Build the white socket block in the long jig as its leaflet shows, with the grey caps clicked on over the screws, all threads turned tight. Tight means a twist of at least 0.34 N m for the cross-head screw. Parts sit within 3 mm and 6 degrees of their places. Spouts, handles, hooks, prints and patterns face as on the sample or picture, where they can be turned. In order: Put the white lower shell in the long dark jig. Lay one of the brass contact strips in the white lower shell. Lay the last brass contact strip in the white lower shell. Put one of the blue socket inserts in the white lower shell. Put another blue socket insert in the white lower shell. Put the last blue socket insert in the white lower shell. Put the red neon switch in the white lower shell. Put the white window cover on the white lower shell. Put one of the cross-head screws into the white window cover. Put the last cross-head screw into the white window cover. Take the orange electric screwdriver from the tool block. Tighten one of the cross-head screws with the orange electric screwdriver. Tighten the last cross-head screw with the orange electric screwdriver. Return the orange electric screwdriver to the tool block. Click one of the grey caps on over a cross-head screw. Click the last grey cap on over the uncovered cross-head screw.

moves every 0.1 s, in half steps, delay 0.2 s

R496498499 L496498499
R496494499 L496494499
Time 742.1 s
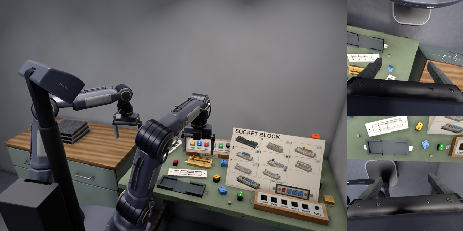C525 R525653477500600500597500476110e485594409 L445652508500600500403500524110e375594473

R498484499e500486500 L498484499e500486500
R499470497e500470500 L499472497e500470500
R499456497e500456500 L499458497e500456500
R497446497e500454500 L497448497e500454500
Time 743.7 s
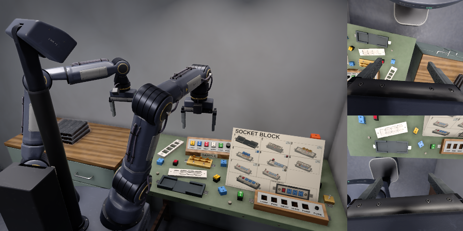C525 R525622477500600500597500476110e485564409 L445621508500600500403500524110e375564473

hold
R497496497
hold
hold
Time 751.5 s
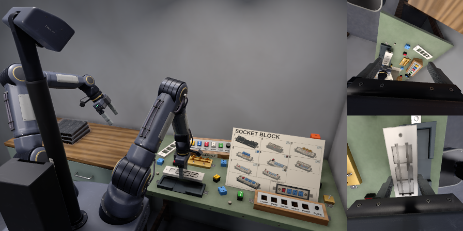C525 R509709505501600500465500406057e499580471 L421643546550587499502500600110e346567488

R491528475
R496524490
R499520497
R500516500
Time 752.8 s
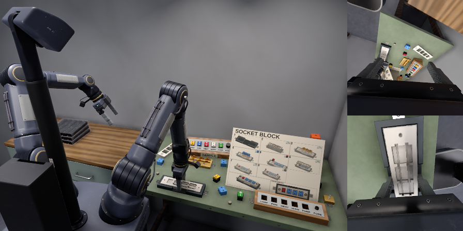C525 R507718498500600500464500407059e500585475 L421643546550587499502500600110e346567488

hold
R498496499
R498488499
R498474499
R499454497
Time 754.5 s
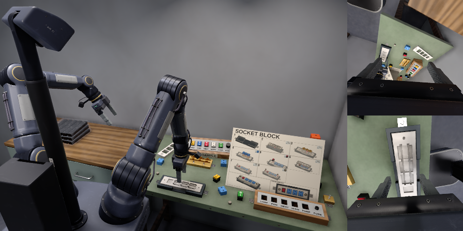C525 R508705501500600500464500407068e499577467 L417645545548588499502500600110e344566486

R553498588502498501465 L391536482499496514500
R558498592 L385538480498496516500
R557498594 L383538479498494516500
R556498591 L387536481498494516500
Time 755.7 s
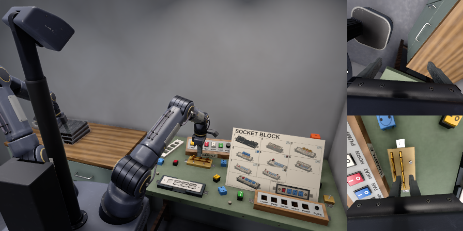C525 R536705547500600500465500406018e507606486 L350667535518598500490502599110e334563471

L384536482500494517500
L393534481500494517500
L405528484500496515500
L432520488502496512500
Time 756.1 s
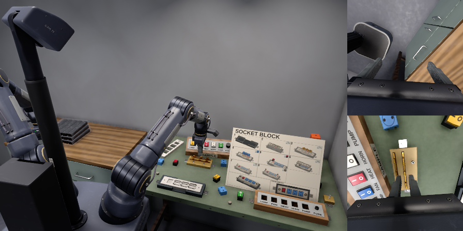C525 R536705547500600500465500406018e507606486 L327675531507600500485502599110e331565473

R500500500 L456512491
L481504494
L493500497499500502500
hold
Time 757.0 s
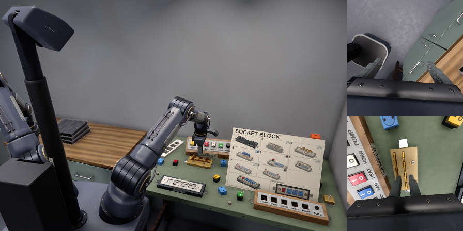C525 R536705548500600500465500406018e507606486 L314679529500600500483500599110e330566474

R498536499
R500546500
R500544500
R501528498
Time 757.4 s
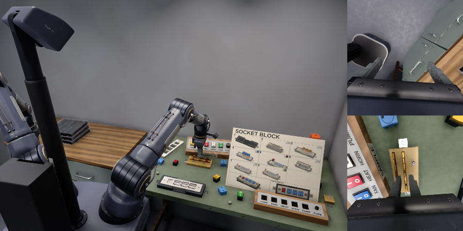C525 R536711548500600500465500406018e507610488 L314679529500600500483500599110e330566474

hold
R499502497
hold
hold
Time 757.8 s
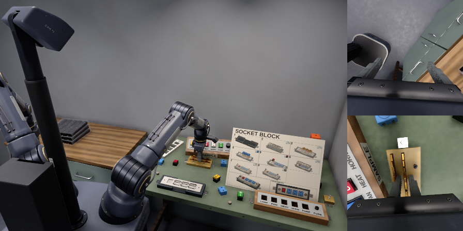C525 R536715548500600500465500406018e508612489 L314679529500600500483500599110e330566474

R501498498500502500482
hold
hold
hold
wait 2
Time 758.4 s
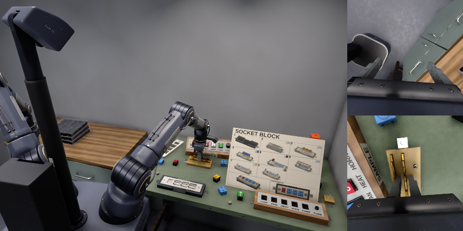C525 R536715548500600500464500407013e508612489 L314679529500600500483500599110e330566474

hold
hold
R499492497
R499478497
R495458491
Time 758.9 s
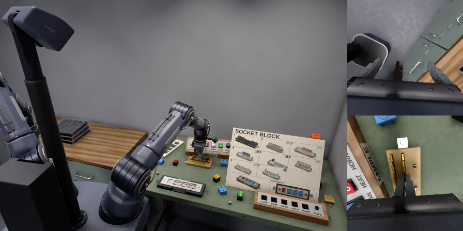C525 R536715548500600500464500407003e508612489 L314679529500600500483500599110e330566474

R490436477
R475438449e495422459
R461460420e495416448
R450488398e491424447
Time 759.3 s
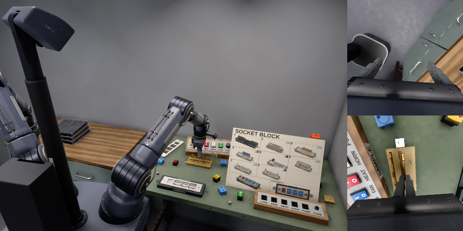C525 R534704543500600501464501407003e507601484 L314679529500600500483500599110e330566474

R446498392e488432450
R445502390e487440452
R445502390e485446455
R448502393e487454458
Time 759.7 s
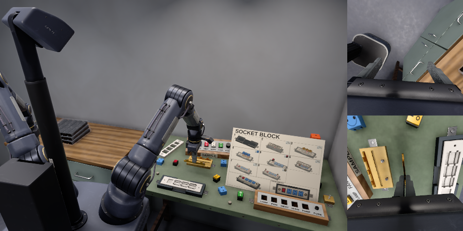C525 R523703522500600501464501407003e504586473 L314679529500600500483500599110e330566474

R452502403e486462464
R459502419e488472471 L501500498
R471502443e490482481
R483500467e496492490
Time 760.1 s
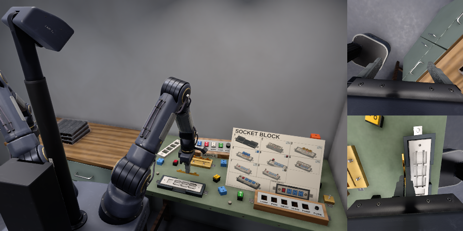C525 R514704503500600501464501407003e501577465 L314679529500600500483500599110e330566475

hold
hold
hold
hold
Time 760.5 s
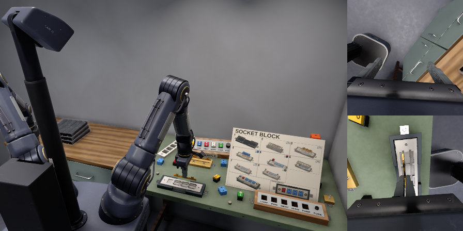C525 R511704499500600500464500407003e501576463 L314679529500600500483500599110e330566475

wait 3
R501508496
R501518496
R501530496
R503536497
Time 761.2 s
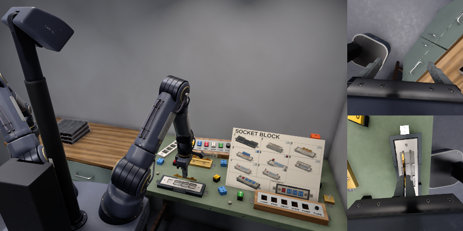C525 R512706499500600500464500407003e501577465 L314679529500600500483500599110e330566474

R501532496
R501522498
R502512501
R503508499
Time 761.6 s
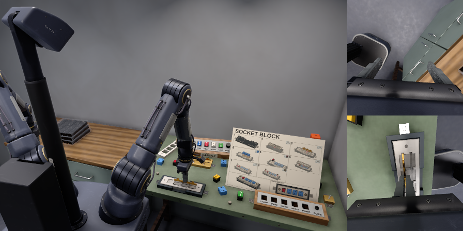C525 R512712499500600500464500407003e503581469 L314679529500600500483500599110e330566474

R499508497
R495512496
R497520497
R501526498
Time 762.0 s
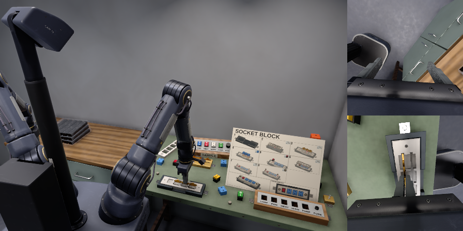C525 R512714499500600500464500407003e503583470 L314679529500600500483500599110e330566474

R503526499
hold
R501514498
R501504498
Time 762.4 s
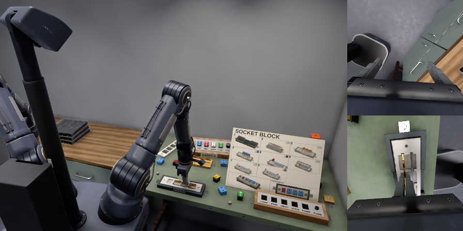C525 R512714499500600500464500407003e504583471 L313679529501600500483500599110e330566475

R501502498
hold
hold
hold
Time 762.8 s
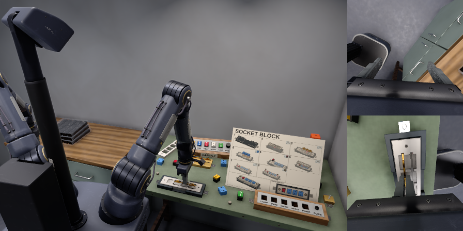C525 R512714499500600500464500407003e503583471 L314679529500600500483500599110e330567475

hold
R501502498500500500516
hold
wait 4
R501492498
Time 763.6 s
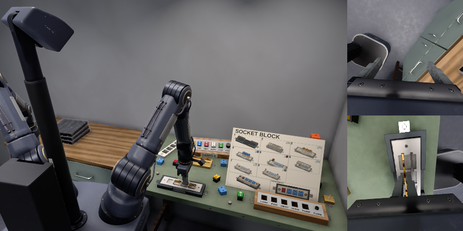C525 R512715499500600500464500407019e503583471 L314679529500600500483500599110e330566474

R501482498
R505466509
R514452525
R525454551
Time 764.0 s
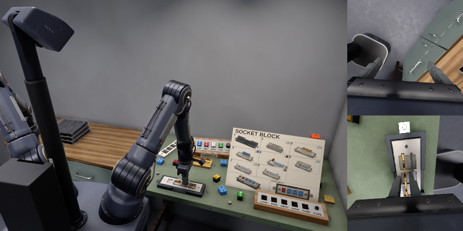C525 R512713499500600500464500407019e503581469 L314679529500600500483500599110e330566474

R537472575
R544488589
R548496597e519546538
R546498594
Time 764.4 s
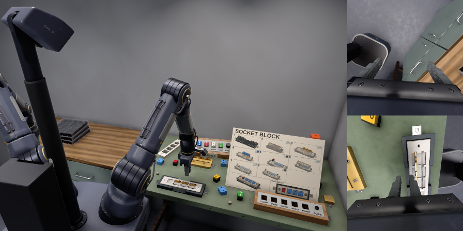C525 R518705511500600500464500407019e503583470 L314679529500600500483500599110e330566474

R548500595
R548498595
R548498597501498498500
R545498593
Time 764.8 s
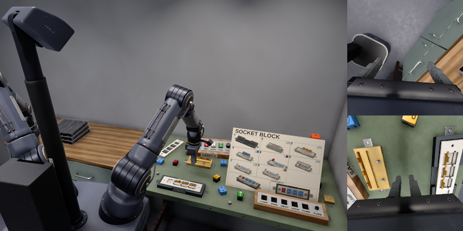C525 R527705530500600499464499407019e506594479 L314679529500600500483500599110e330566474

R542498584
R534498565
R523498546
R512498524
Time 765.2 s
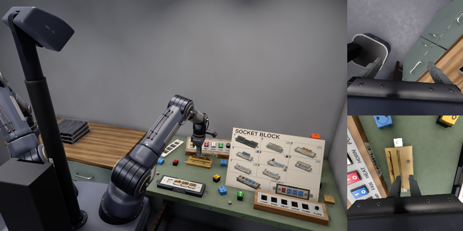C525 R536705549500600499465499406019e507609488 L314679529500600500483500599110e330566474

hold
R502498501
hold
R501498498
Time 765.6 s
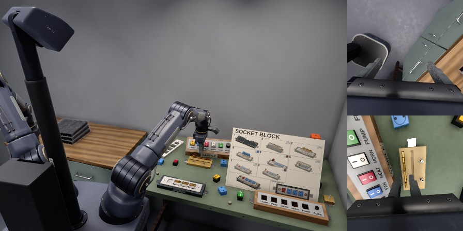C525 R538705553500600500465500406019e507613490 L314679529500600500483500599110e330566474

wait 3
R501508498
R499520497
R499536497
R498546499
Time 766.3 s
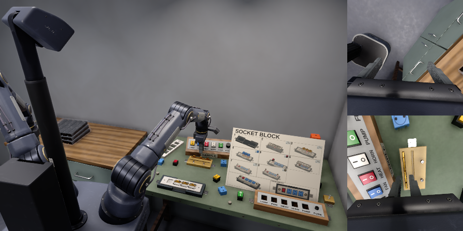C525 R538706554500600500465500406019e507614490 L314679529500600500483500599110e330566474

R500542500
R499530497
hold
hold
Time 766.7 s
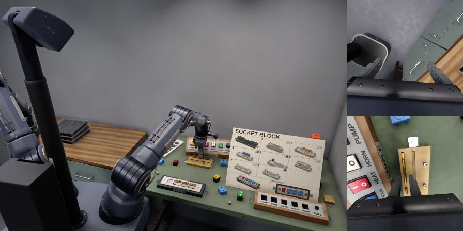C525 R538714554500600500465500406019e507619492 L314679529500600500483500599110e330566474

R500498500
hold
hold
hold
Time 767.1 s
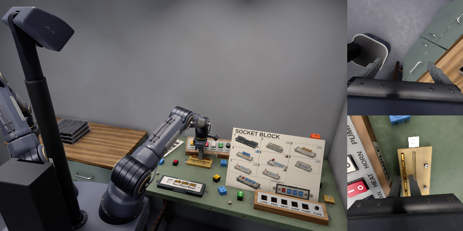C525 R538715554500600500465500406019e507619492 L314679529500600500483500599110e330566474

R499498497502500501482
hold
hold
hold
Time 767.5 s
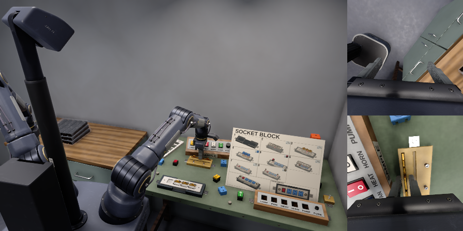C525 R538715554500600500465501406014e508619491 L314679529500600500483500599110e330566474

hold
hold
R501492498
R501478498
R497458490
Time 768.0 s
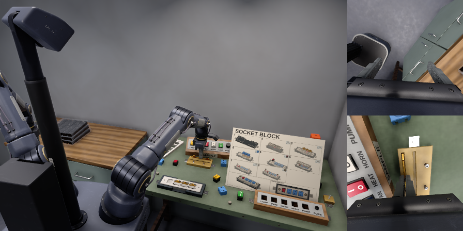C525 R538715554500600500465500406003e508619491 L314679529500600500483500599110e330566474

R488436476
R476438452
R463460421e498406452
R452486399e498412445
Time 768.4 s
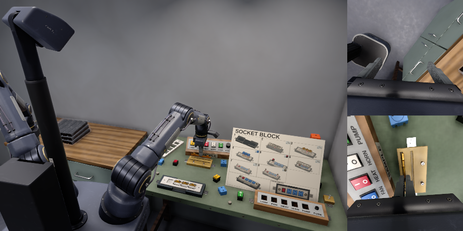C525 R537706551500600501465501406003e507607487 L314679529500600500483500599110e330566474

R449496391
R449500391497500501500
R447502390
R447502390
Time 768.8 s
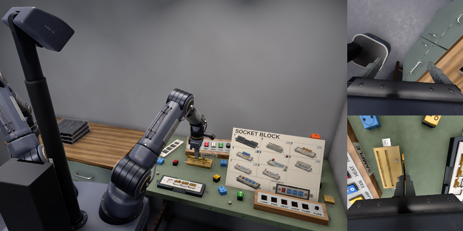C525 R528703531501600501465501406003e505589476 L314679529500600500483500599110e330566474

R448502393
R451502396
R453502402
R463502421
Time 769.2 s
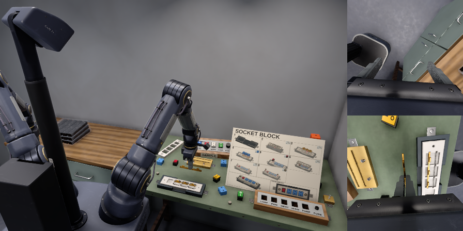C525 R517704509500600500465500406003e502579467 L314679529500600500483500599110e330566474

R474502442
R485500468
R494498487
hold
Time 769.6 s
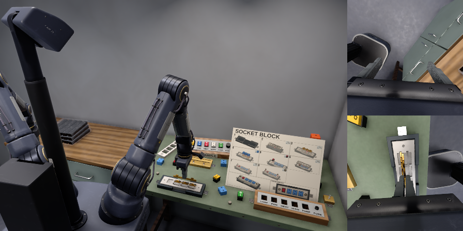C525 R510704495500600500465500406003e500575462 L314679529500600500483500599110e330566475

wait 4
R501500498
hold
hold
hold
R501508498
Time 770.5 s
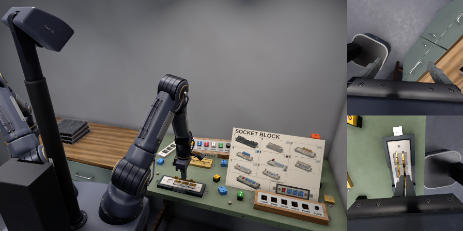C525 R510704494500600500465500406003e500575462 L314679529500600500483500599110e330566474

R501518498
R501530498
R501536498
R500532496
R499522497
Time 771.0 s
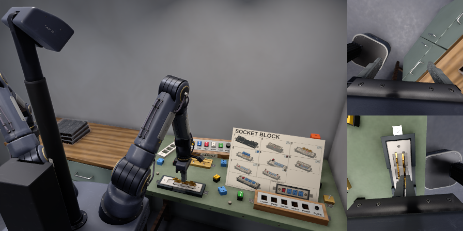C525 R510709494500600500465500406003e501578467 L314679529500600500483500599110e330566474

R501512498
R504508500
R499508497
R495512496
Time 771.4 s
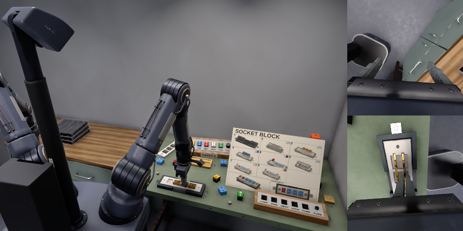C525 R510713494500600500465500406003e502581469 L314679529500600500483500599110e330566474

R495520496
R501528498
R503526499
hold
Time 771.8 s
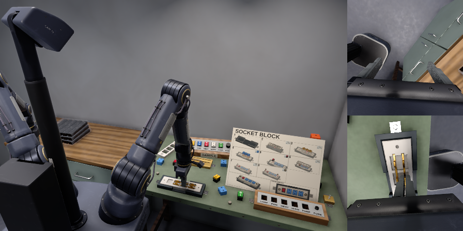C525 R510715494500600500465500406003e502582470 L314679529500600500483500599110e330566475

R503514499e509510504
R503504499
R501502498
R501502498
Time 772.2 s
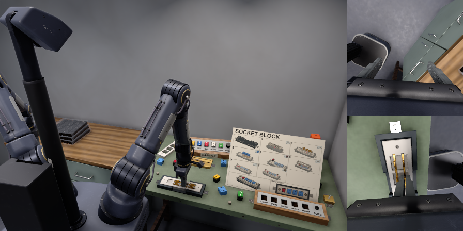C525 R510715494500600500465500406003e503582470 L313679529500600500483500599110e330566475

hold
hold
hold
R501502498500500500510
R501502498500500500508
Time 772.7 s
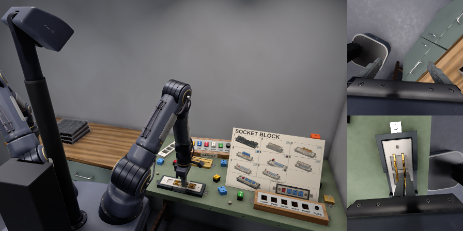C525 R510715494500600500465500406003e503582470 L314679529500600500483500599110e330566475

hold
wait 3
R501496498
R501488498
R501474498
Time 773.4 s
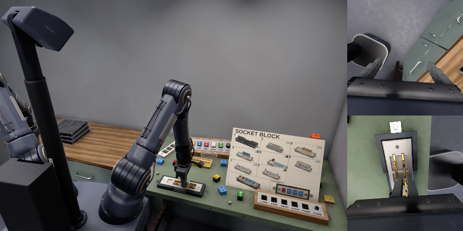C525 R510715494500600500465500406011e503582470 L314679529500600500483500599110e330566475

R499458497
R499456497
R499466497
R501480498
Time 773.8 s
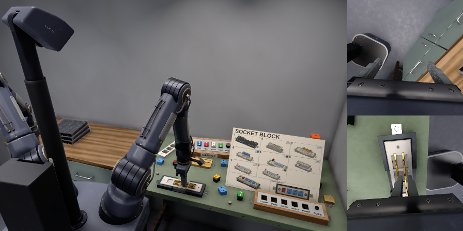C525 R510709494500600500465500406011e501577465 L314679529500600500483500599110e330566475

hold
R501498498
hold
hold
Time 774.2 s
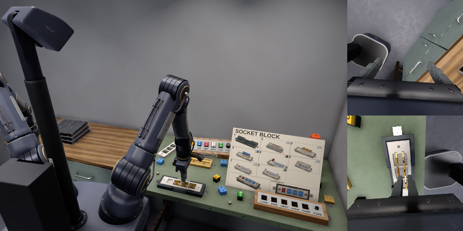C525 R510705494500600500465500406011e501575463 L314679529500600500483500599110e330566475

hold
hold
R501500498
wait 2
R494500510502502501540
R485500526502502501540
R470500553500502500540
R458500574500502500536
R447500591
